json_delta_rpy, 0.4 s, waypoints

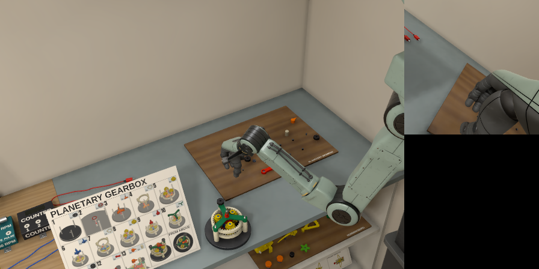R 504 319 123, 2 0 -100, 100 10 2, 31, tips 19 31 149, 31 81 150, 8 81 150, -13 49 79. Base. Camera -620 694 1271, 75 -18 -64, -30 -95 -8

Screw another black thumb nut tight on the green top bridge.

{"arm": {"position": {"x": 118.9, "y": -100.7, "z": -34.5}, "rotation": {"roll": 0.0, "pitch": -1.6, "yaw": 0.7}, "thumb": {"thumb_x": 0.6, "thumb_y": 0.1, "thumb_z": 0.0}, "index": {"index_x": 0.0, "index_y": -0.1, "index_z": 0.0}, "middle": {"middle_x": -0.2, "middle_y": 0.7, "middle_z": -0.2}, "ring": {"ring_x": 0.0, "ring_y": 0.0, "ring_z": 0.1}}}
